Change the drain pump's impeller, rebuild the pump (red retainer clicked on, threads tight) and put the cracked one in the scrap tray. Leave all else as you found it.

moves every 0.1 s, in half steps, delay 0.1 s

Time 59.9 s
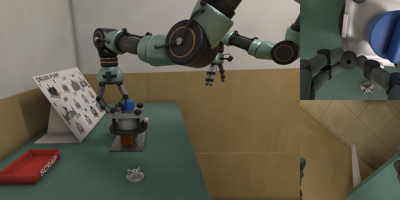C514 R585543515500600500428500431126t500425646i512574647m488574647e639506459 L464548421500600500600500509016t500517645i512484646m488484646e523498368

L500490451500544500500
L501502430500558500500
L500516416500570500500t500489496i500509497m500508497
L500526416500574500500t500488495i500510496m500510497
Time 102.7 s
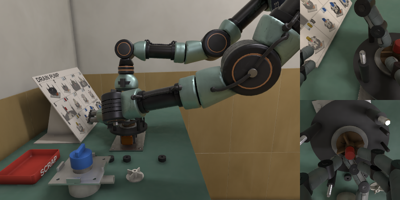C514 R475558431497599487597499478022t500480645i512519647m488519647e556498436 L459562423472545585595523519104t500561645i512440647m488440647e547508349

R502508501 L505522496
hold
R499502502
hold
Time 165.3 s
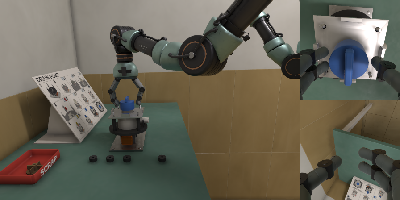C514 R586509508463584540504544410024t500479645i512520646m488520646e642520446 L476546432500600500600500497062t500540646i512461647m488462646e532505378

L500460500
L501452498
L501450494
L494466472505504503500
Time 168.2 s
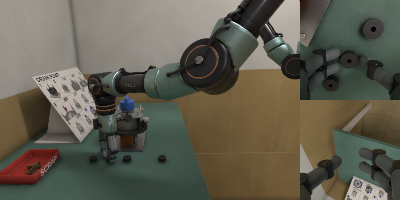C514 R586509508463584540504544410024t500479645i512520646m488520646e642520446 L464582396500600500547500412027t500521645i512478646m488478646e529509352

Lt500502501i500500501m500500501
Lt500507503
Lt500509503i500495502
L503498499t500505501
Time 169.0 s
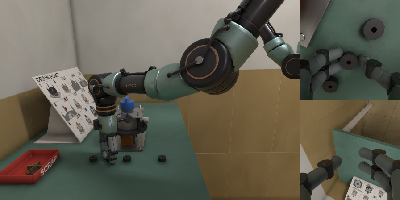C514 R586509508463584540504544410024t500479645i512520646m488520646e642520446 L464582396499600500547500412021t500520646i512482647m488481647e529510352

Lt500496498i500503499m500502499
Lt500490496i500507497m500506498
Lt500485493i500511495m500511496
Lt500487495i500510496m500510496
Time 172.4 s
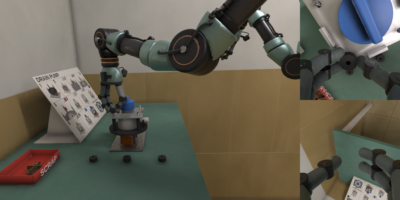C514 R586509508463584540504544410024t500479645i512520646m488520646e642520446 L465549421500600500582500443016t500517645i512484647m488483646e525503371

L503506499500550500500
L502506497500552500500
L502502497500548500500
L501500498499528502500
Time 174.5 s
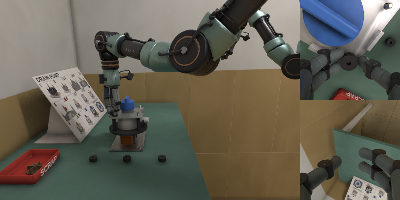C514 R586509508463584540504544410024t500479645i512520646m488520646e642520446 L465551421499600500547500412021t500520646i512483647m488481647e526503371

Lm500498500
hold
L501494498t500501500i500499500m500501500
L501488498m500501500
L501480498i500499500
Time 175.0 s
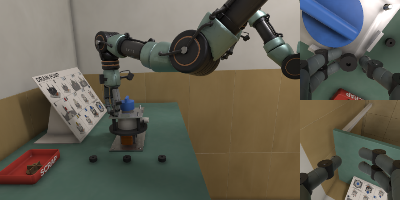C514 R586509508463584540504544410024t500479645i512520646m488520646e642520446 L465551421500600500547500412026t500522646i512480647m488478647e526503371

L502470497i500499500
L504458498503500499500m500499500
L507446497506500501500
L521450485508498503500
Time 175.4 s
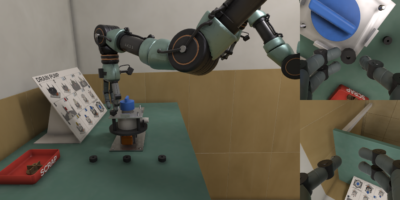C514 R586509508463584540504544410024t500479645i512520646m488520646e642520446 L465545421500600501547501412027t500523646i512479647m488479647e525502370

L545462469508494503500
L565482456506490501500
L583500446507488500500
L587526443506488499500
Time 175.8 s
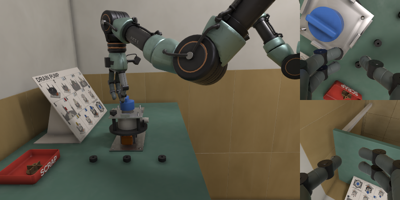C514 R586509508463584540504544410024t500479645i512520646m488520646e642520446 L473537416497600506551507414027t500523646i512479647m488478647e528508359

L582552447499486497500
L573572454495486497500
L566580458493486496500
L561582462493486496500
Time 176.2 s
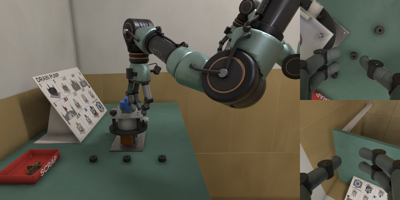C514 R586509508463584540504544410024t500479645i512520646m488520646e642520446 L491547404497600507559507419027t500523646i512479647m488478647e540516342

L557578465495488497500
L551566468497490498500
L539548475497492498500
L524528484496496500500
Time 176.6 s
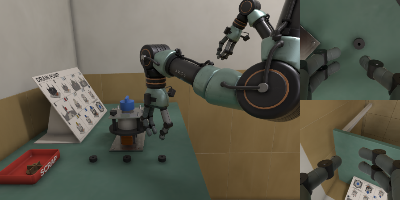C514 R586509508463584540504544410024t500479645i512520646m488520646e642520446 L503565396499600502566502425027t500523646i512479647m488478647e553520334

L511514493
hold
hold
hold
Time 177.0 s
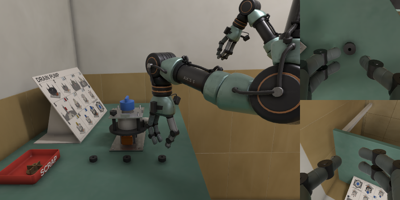C514 R586509508463584540504544410024t500479645i512520646m488520646e642520446 L506569394499600500568501426027t500523646i512479647m488478647e557521333

hold
L501514498
L501534498501498498500
L502544497
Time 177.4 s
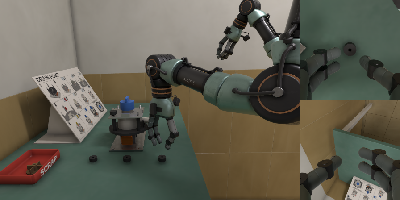C514 R586509508463584540504544410024t500479645i512520646m488520646e642520446 L506571394499600500568501427027t500523646i512479647m488478647e557521333

L502546497
L501540498
L501530498
L501514498
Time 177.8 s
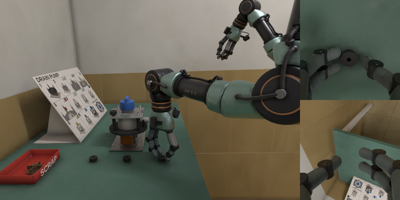C514 R586509508463584540504544410024t500479645i512520646m488520646e642520446 L506581394500600501568500427027t500523646i512479647m488478647e559521334

hold
hold
Lt500495500i500505500m500504500
Lm500505500
Lt500494500i500505500m500505500
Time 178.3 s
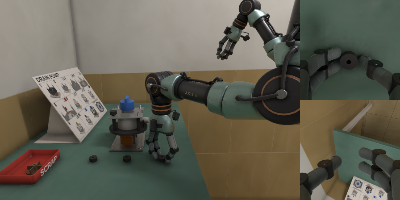C514 R586509508463584540504544410024t500479645i512520646m488520646e642520446 L506582394500600501568500427023t500520646i512481647m488480647e560521335

Lt500494500i500506500m500505500
L503498499498500499500t500498499i500502499m500501499
Lt500493497i500506498m500505498
Lt500487494i500510496m500510496
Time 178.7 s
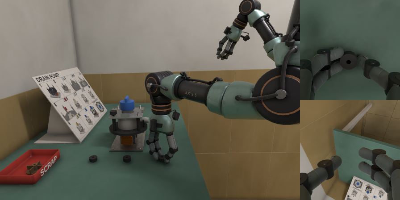C514 R586509508463584540504544410024t500479645i512520646m488520646e642520446 L506582394501600500568500427019t500518646i512483647m488482647e559521335

Lt500483493i500513495m500513496
hold
L500494500i500513495m500512496
L500486500
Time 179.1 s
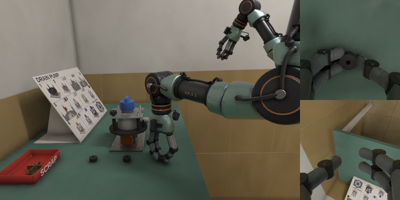C514 R586509508463584540504544410024t500479645i512520646m488520646e642520446 L506582394501600500568499427016t500516645i512484647m488483647e559521335

L501472498
L503460499
L503446499503500502500
L501434498505500503500
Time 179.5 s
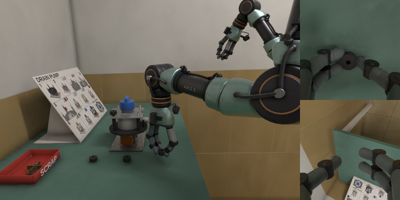C514 R586509508463584540504544410024t500479645i512520646m488520646e642520446 L506575394500600500568500427016t500516645i512484647m488483647e558521334

L502416497503496502500
L502404501504492500500
L498408511506490501500
L495424523506490501500
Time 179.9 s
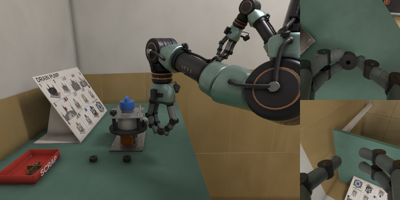C514 R586509508463584540504544410024t500479645i512520646m488520646e642520446 L506556394498600504571504430016t500516645i512484647m488483647e553519330

L490448550506490501500
L482466578508488503500
L479478595505488503500
L479482602503488502500
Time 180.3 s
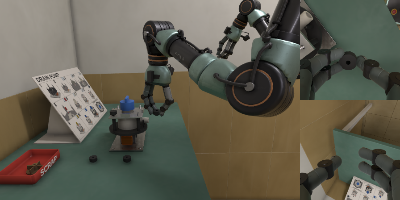C514 R586509508463584540504544410024t500479645i512520646m488520646e642520446 L502547408496599509577509437016t500516645i512484647m488483647e550520341

L479484607500486500500
L480486605497486498500
L480490601495488497500
L477494587495490497500
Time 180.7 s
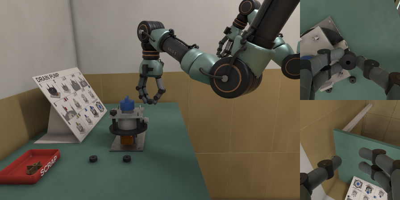C514 R586509508463584540504544410024t500479645i512520646m488520646e642520446 L497544431497600507583507445016t500516645i512484647m488483647e550517370

L466494554494496499500
L457496528494500499500
L461508509495500497500
L477518500497500498500
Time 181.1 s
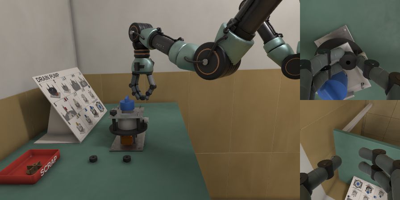C514 R586509508463584540504544410024t500479645i512520646m488520646e642520446 L489544443499600502585502447016t500516645i512484647m488483647e543508385

L490512496498500499500
hold
L503498499
hold
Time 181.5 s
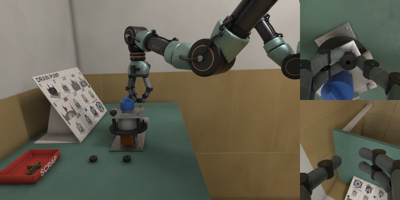C514 R586509508463584540504544410024t500479645i512520646m488520646e642520446 L487546443500600500585500447016t500516645i512484647m488483647e540506386

hold
L501506498
L504512498
L504512498
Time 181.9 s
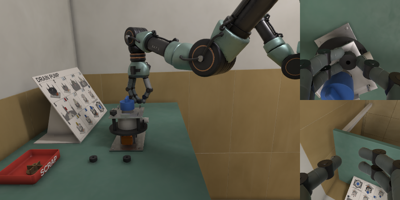C514 R586509508463584540504544410024t500479645i512520646m488520646e642520446 L487547443500600500585500447016t500516645i512484647m488483647e540506386

L503508499499502502500
L501506498499514502500
L501506498500528500500t500485494m500513495
L499508497500540500500
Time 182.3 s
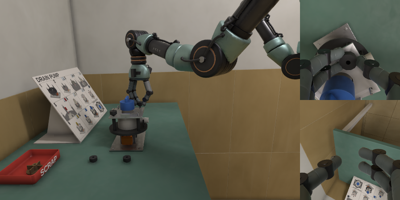C514 R586509508463584540504544410024t500479645i512520646m488520646e642520446 L487549443500600500580500441016t500516645i512484647m488483647e541506385

L499508497502550501500
L501504498502552501500
L501502498500548500500
L501500498500528500500
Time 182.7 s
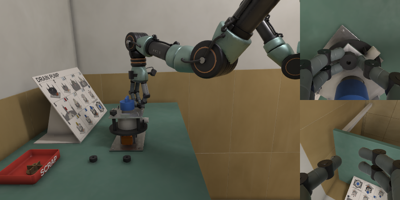C514 R586509508463584540504544410024t500479645i512520646m488520646e642520446 L487551442500600501554501416016t500517645i512484646m488484646e541507385

L501500498500510500500
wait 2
Lt500488495i500509497m500509497
Lt500496499i500503499m500503499
Lt500501500i500499500m500499500
Lt500502500i500498500m500498500
Lt500503500i500497500m500497500
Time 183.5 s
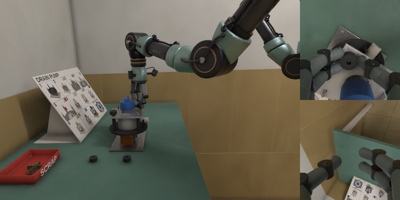C514 R586509508463584540504544410024t500479645i512520646m488520646e642520446 L487551442500600500546501411019t500519646i512483646m488483646e541507385

Lt500503500i500497500m500497500
Lm500497500
Lt500502500m500499500
L501496498i500499500
L501492498t500502500
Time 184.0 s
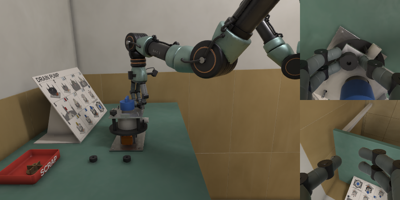C514 R586509508463584540504544410024t500479645i512520646m488520646e642520446 L487552442500600500547500412025t500521646i512480647m488480646e541507385

L501486498
L501474498
L501462498
L502444497507498504500m500499500
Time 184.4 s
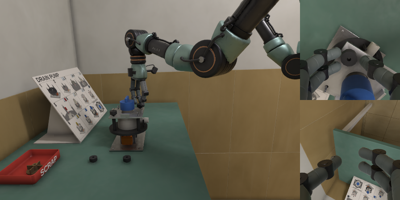C514 R586509508463584540504544410024t500479645i512520646m488520646e642520446 L487548442500600500547500412026t500523646i512479647m488480646e541506385

L501432491515490507500
L498438468517468506500
L494454442518446504500i500499500
L484480415515428498500
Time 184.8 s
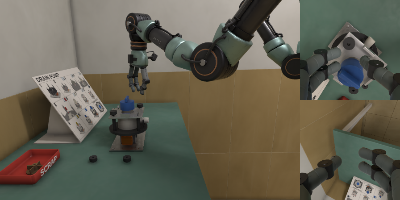C514 R586509508463584540504544410024t500479645i512520646m488520646e642520446 L486535438494599511561512421027t500523646i512479647m488479646e540508381

L479506397511414490500
L479540400502408485500
L482570411499406483500
L486588423496406483500
